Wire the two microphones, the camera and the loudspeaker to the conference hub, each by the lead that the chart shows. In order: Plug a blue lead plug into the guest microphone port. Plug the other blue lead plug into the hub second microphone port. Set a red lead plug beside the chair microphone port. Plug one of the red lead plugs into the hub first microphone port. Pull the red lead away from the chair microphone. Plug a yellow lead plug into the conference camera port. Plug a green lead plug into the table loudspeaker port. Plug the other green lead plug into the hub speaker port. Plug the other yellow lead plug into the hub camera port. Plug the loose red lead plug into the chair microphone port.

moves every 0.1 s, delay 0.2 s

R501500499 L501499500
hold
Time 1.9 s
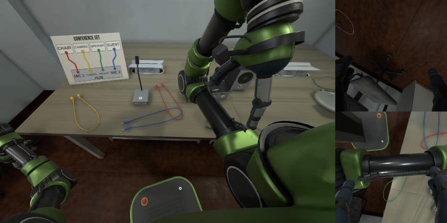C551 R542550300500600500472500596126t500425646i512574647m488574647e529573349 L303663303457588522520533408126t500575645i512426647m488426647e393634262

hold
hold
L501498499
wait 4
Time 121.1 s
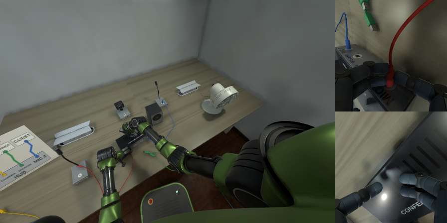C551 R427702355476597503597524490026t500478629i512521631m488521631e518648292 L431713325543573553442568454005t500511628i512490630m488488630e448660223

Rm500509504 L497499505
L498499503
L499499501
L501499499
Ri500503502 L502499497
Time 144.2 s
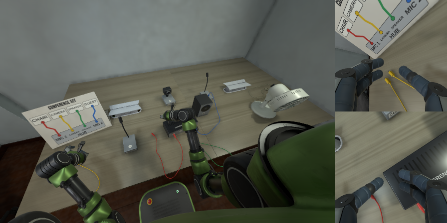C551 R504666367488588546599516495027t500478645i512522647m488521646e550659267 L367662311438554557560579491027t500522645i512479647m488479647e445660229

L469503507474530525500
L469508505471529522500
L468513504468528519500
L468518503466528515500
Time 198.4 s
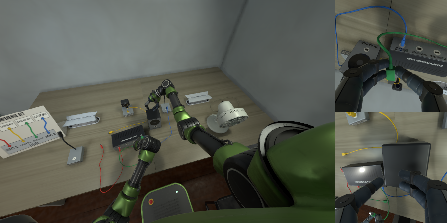C551 R470671398472596491592529526026t500478646i512521646m488521646e530627326 L461686339487580559405508469009t500514645i512489646m488486647e450659234

R500498504
hold
hold
hold
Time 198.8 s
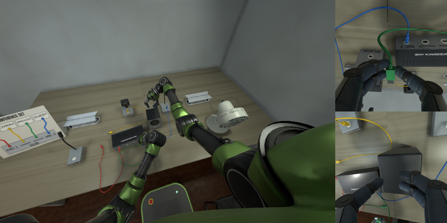C551 R470671401476597494594525525026t500478646i512521646m488521646e528625327 L464686343486583555403498477009t500514645i512489646m488486647e452659240

hold
hold
R499500498 L500499499
hold
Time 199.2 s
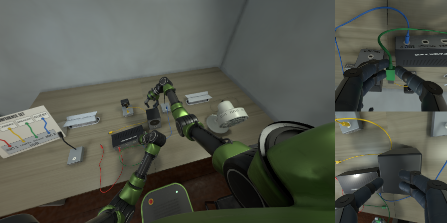C551 R470671401476597494594525525026t500478646i512521646m488521646e528625327 L464686343486583555403499477009t500514645i512489646m488486647e452659240

hold
hold
L502503502499500500500
L505507505497501499500
L510514511494502498500
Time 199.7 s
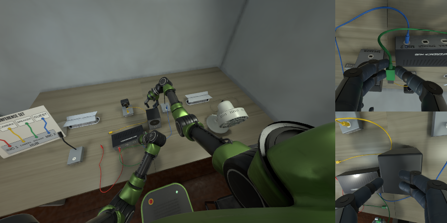C551 R470671401476597494594525525026t500478646i512521646m488521646e528625327 L464686343486583555403499477009t500514645i512489646m488486647e453659240

L514520516492502498500
L517526521490502497500
L519530524489503497500
L520531526488503496500
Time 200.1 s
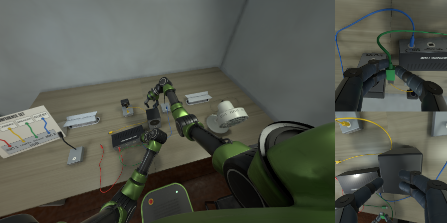C551 R470671401476597494594525525026t500478646i512521646m488521646e528625327 L468692347489587548402499479009t500514645i512489646m488486647e456657248

L520531526488503496500
L518531524489503496500
L515530522490502497500
L511526520492501497500
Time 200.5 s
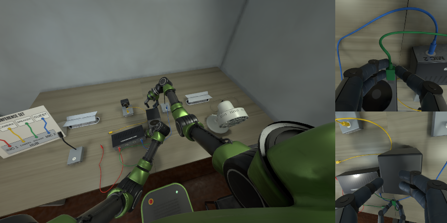C551 R470671401476597494594525525026t500478646i512521646m488521646e528625327 L475704356494593535402500483009t500514645i512489646m488486647e462651262

L508522517493501498500
L505516512495501498500
L503510507497500499500
L501504503
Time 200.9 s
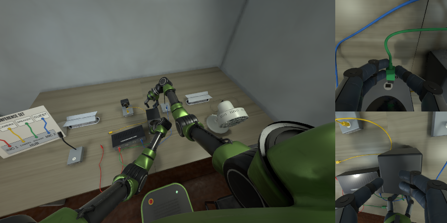C551 R470671401476597494594525525026t500478646i512521646m488521646e528625327 L479714363497597525401501484009t500514645i512489646m488486647e466645274

L500501500
hold
hold
hold
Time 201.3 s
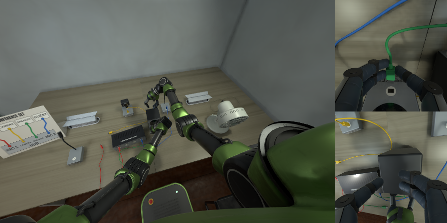C551 R470671401476597494594525525026t500478646i512521646m488521646e528625327 L480716365497597523401501484009t500514645i512489646m488486647e467643276

hold
R499506498500500499500 L499499501
R497514498 L498498504501501499500
R496522498 L497496506503501499500
R496525498 L497496507503501499500
R497524497 L497496508503501499500
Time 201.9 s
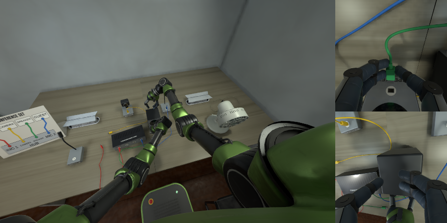C551 R470674401477597494594524525026t500478646i512521646m488521646e528625327 L479716366498597524401502485009t500514645i512489646m488486647e466643277

R498520497500501500500 L497497508503501499500
R499515498 L497499508
R499511498 L497502507
Rm500501501 L498503507
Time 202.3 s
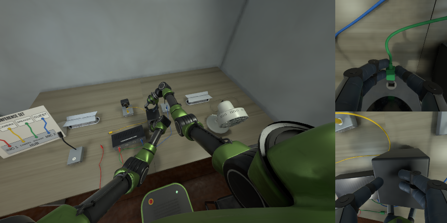C551 R469683401477597493594524524026t500478646i512521646m488521646e527624327 L479715369500596527401504486009t500514645i512489646m488486647e466643277

Rm500503502 L498503507
Ri500503502 L498501507
Ri500504503 L497500505
R498507497i500505503m500505503
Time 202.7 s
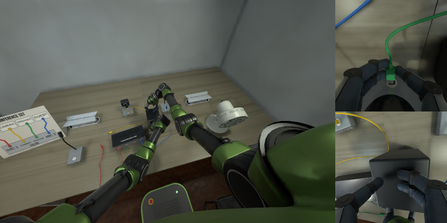C551 R468684402477597494594524524023t500478646i512518645m488518645e527624328 L478716373500596528401504486009t500514645i512489646m488486647e466640281

Rm500506503 L498498503
Ri500506503
Rm500506503
Ri500506503m500507503 L499499503
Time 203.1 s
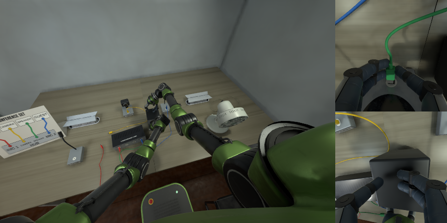C551 R468683402477597494594524524024t500478646i512519646m488519646e527624329 L477716373500596528401503486009t500514645i512490646m488486647e466640282

Ri500507503
Rm500507503 Lt500487495i500509496m500512495
Rm500508503 L498499506t500481491i500514494m500517493
Ri500507503 L496499509501500499500t500480490i500515493m500518492
L495499512
Ri500508502m500508502 L495498515502500498500
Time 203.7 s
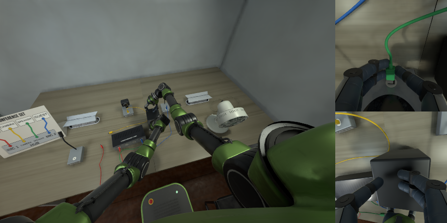C551 R468683402477597495594524524025t500478646i512520646m488520646e526624329 L477716374500596527401504487008t500513644i512490646m488486647e466639283

Rm500508502 L496498515
L497499513502499499500
Rm500508502 L498498511
L499496509
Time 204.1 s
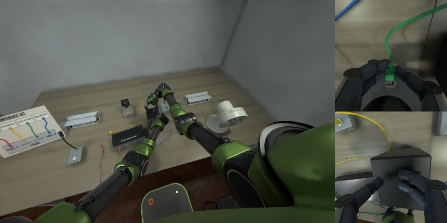C551 R468683403477597495594524524026t500478646i512521646m488520646e526623330 L477717376502596527401505487008t500512644i512490646m488486647e466638285

Rm500509503 L498494509
Ri500508503 L497494509
L496496509
L496497509
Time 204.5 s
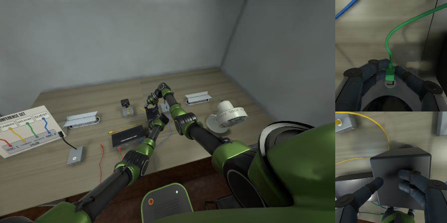C551 R468683403477597495594524524026t500478646i512521646m488520646e526623330 L477716376501596527401505487007t500512644i512490646m488486647e466638285

L497498507
Rm500510503 L499497506
L500497504
Ri500509503 L500497502
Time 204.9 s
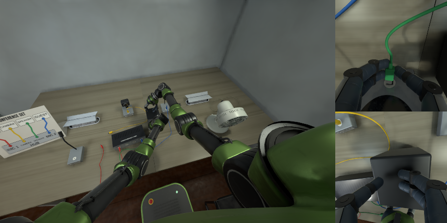C551 R468683402477597495594524524026t500478646i512521647m488520646e526623330 L476716375502596527401505487008t500512644i512490646m488485647e465639285

hold
hold
hold
L499499505
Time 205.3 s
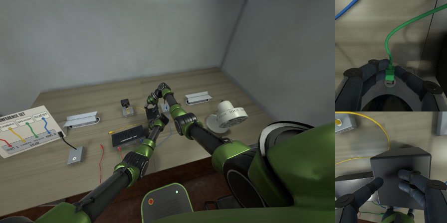C551 R468683402477597495594524524026t500478646i512521647m488521646e526624329 L477716375501596528401505487007t500512644i512490646m488485647e466639283

Rm500511503 L498499507501499499500
L497499510502498499500
Ri500510502 L497499512
L497500512502498499500
L498499510
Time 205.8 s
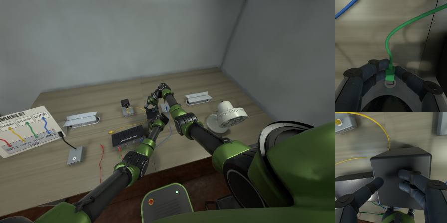C551 R468683402477597495594524524026t500478646i512521647m488521647e527623329 L477716377502596529401506486007t500512644i512490646m488486647e466638285

L498499509
L498500509
L498499508
L499497508
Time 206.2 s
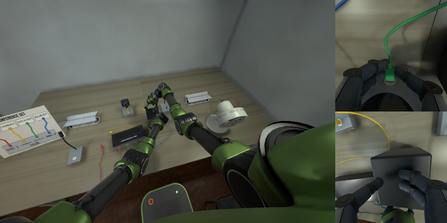C551 R468683403477597495594524524027t500478646i512522647m488521647e526623330 L476717378502596529401507485007t500512644i512489646m488486647e466637287

L498496508
hold
L497498506
Ri500508503 L497499505
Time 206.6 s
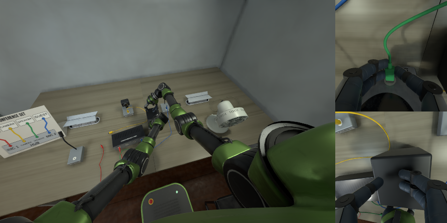C551 R468683402477597494594524524027t500478646i512522646m488521647e526623329 L476716378502596529401507485007t500512644i512489646m488486647e466637287

L498500505
Rm500511503 L499500505
hold
L499499505
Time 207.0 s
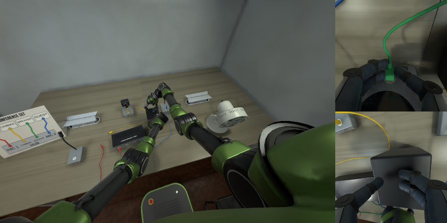C551 R468683402477597495594524524026t500478646i512521647m488521647e526623329 L476716378502596529401507485007t500512644i512489646m488486647e466636287

L499499503
L499499501
L500499499
L500499497
hold
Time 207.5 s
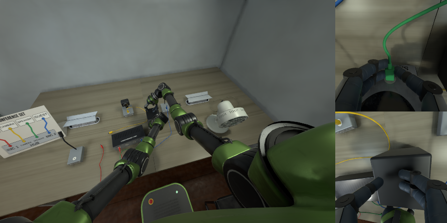C551 R468683402477597495594524524026t500478646i512521647m488521646e527624329 L476716378502596529401507485007t500512644i512489646m488486647e466637286

Rm500512503 L500500497
hold
hold
L500500498500500500500
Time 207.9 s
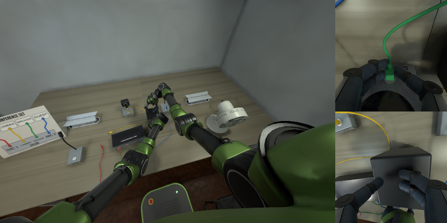C551 R468683402477597494594524524026t500478646i512521647m488521647e527624328 L476716377502595530401507485007t500512644i512489646m488486647e466638285

Lt500488495i500509496m500513495
Lt500501499i500498499m500502498
Lt500509501i500490500m500494499
Lt500510502i500489501m500493500
Lt500510502m500493500
Lt500504501i500496501m500497500
Li500499500
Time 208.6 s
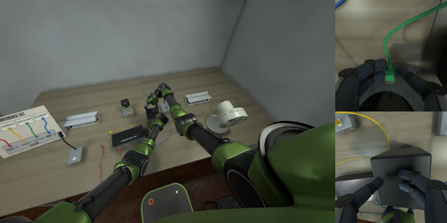C551 R468683402477597495594524524026t500478646i512521647m488521647e527624328 L477716377502595530401507485023t500520645i512481646m488480647e466638284

L500499499
R502506497 L500497498
R502502498 L500493497
R503494498 L500487495501500500500
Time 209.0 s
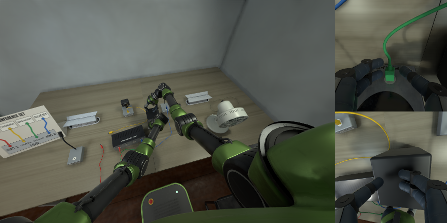C551 R468683402477597495594524524026t500478646i512521647m488521647e527624328 L477716377502595530401507485027t500523646i512479647m488478647e466639284

R504483498498500499500m500512502 L500479493502500499500
R504469498497500498500 L500469491505500499500
R502456499495500497500i500497499m500497499 L500460490508500498500
R500448499493500496500i500493498m500491498 L500452489512500498500
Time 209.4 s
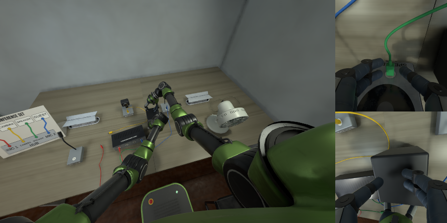C551 R469678400478597492594523523036t500478646i512529649m488532649e527624327 L477709374503595532402508485027t500523646i512479647m488478647e464643277

R499445500491500495500i500493498m500490498 L500447490515500497500
R499448500491500495500 L500444492517500496500
R499454500492500495500i500498499m500496499 L500444493518500496500
R499465499493500496500 L500449494516500497500
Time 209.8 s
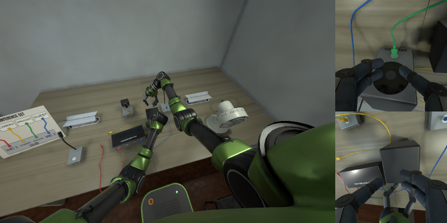C551 R469660401483597483596520521028t500478646i512522647m488523647e525616333 L477691372506588548402514487027t500523646i512479647m488478647e461650267

R500474498495500497500 L500456495514500497500
R500486498 L500467496511500498500
L500477497508500498500
L500488498
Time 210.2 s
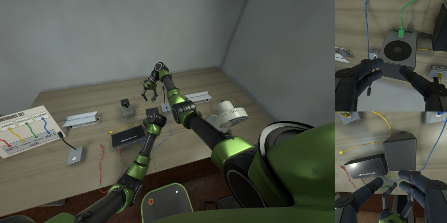C551 R469649401487596476596518520026t500478646i512521647m488521646e523608337 L477674370510577563403520490027t500523646i512479647m488478647e459653260

hold
hold
L500499499
hold
R500498498
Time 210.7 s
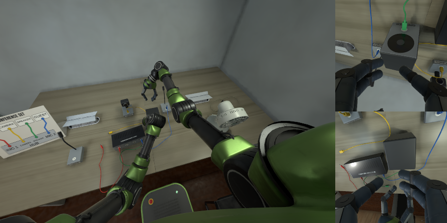C551 R469649401487596476596518520026t500478646i512521647m488521646e523608337 L477671370510575565403522490027t500523646i512479647m488478647e459653259

R500494498e499491502 L500494499e500494501
R500486498e499482502 L500486499e500486501
R500477498e499474502 L500477499e500478502
R500472498e499471502 L500473499e500474502
R500472498e499470502 L500473499e500474502
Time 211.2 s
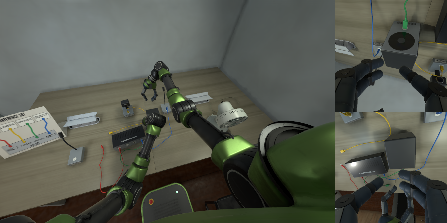C551 R469649401487596476596518520026t500478646i512521647m488521646e523608337 L477671370510575565403522490027t500523646i512479647m488478647e459653259

R500477498e499472502 L500477499e500476501
R500486498e499481502 L500486499e500484500
hold
hold
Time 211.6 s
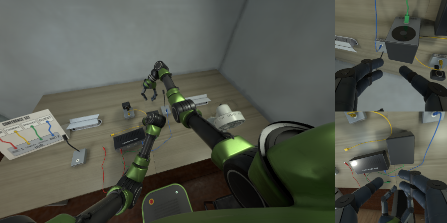C551 R469649401487596476596518520026t500478646i512521647m488521646e523608337 L477671370510575565403522491027t500523646i512479647m488478647e459653259

hold
hold
L497503494499503501500
R501499498 L494509487497507503500
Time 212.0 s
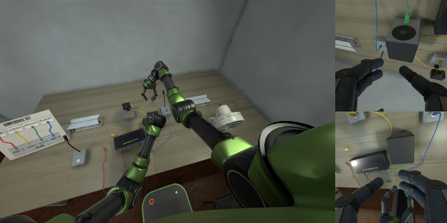C551 R469649401487596476596518520026t500478646i512521647m488521646e523608336 L477671370510575565403522491027t500523646i512479647m488478647e459653259

L489518477493513505500
L485525468489519507500
L482533459486525510500
L480539451485530512500
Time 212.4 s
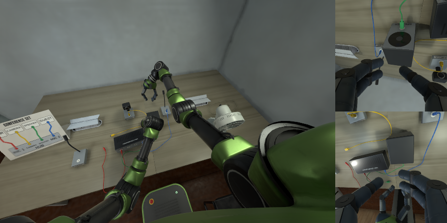C551 R469649401487596476596518520026t500478646i512521647m488521646e523608336 L474677363515580558401516503027t500523646i512479647m488478647e456655253

L480543446484533513500
L480543445484535514500
L481543445485536515500
L482544445485536515500
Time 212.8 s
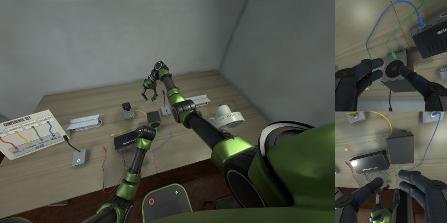C551 R469649401487596476596518520026t500478646i512521647m488521646e523608337 L468692345519592534408505539027t500523646i512479647m488478647e450659238

L483544444486536514500
L483544446487535513500
L484541450489532511500
L486536457490528510500
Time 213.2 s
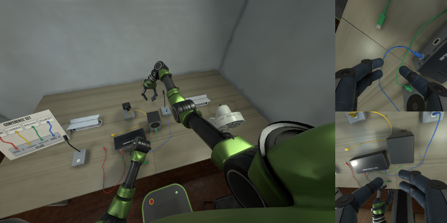C551 R469649401487596476596518520026t500478646i512521647m488521646e523608337 L461708325511599509434501575027t500523646i512479647m488478647e445660223

L490527468493521507500
L494518478495515504500
L497509488498508502500
hold
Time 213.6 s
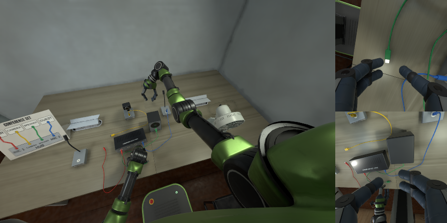C551 R469649401487596476596518520026t500478646i512521647m488521646e523608337 L457719313502600497458503591027t500523646i512479647m488478647e443659214

hold
hold
L501505499500499500500
L501512499500498500500
L502522499499497500500
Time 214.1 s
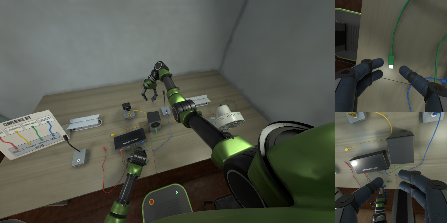C551 R469649401487596476596518520026t500478646i512521647m488521646e523608337 L456720311502600497460504592027t500523646i512479647m488478647e443658213

L502528499500496500500
L502529499500497500500
L501526499500497500500
L501521499
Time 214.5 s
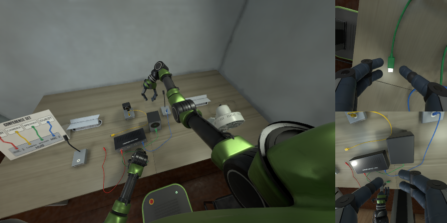C551 R469649401487596476596518520026t500478646i512521647m488521646e523608337 L457728311502600496457504590027t500523646i512479647m488478647e443659214

L501517498
L501512499
L501508499
L500504499
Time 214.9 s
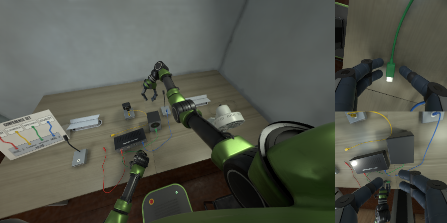C551 R469649401487596476596518520026t500478646i512521647m488521646e523608337 L457736311502600496455505589027t500523646i512479647m488478647e444659216

hold
Lt500496500i500505500m500505500
hold
R500499499 Li500505500m500505500
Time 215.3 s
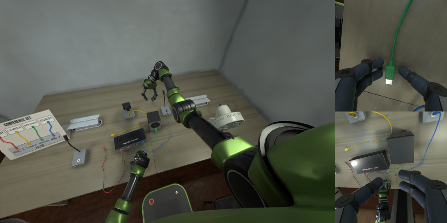C551 R469649401487596476596518520026t500478646i512521647m488521646e523608337 L457737312502600497455504589026t500521645i512479647m488478647e444659216

Lt500496501i500505500m500505500
Li500505500m500505500
Lt500496500i500505500m500505500
Lt500501500i500505500m500500499
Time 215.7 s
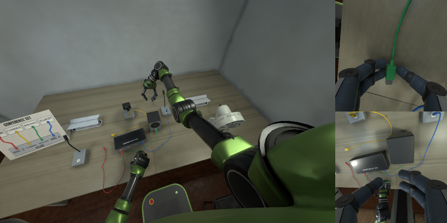C551 R469649401487596476596518520026t500478646i512521647m488521646e523608337 L457737312502600497455503589016t500518645i512485647m488484647e444659216

Li500503500m500499500
Lt500495499i500503499m500504499
Lt500491497i500505497m500508498
Lt500488496i500508496m500510497
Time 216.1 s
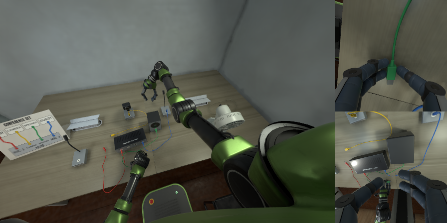C551 R469649401487596476596518520026t500478646i512521647m488521646e523608337 L457737312502600497455504589014t500518645i512488647m488485647e443659216

hold
hold
hold
hold
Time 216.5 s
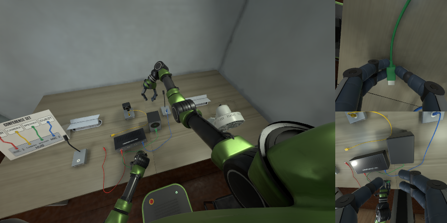C551 R469649401487596476596518520026t500478646i512521647m488521646e523608337 L457737311502600497455504589009t500515644i512489646m488487647e444659216

L500500498
L500498498
L500493498
L500485499
L501476499
L501469499
L501464499
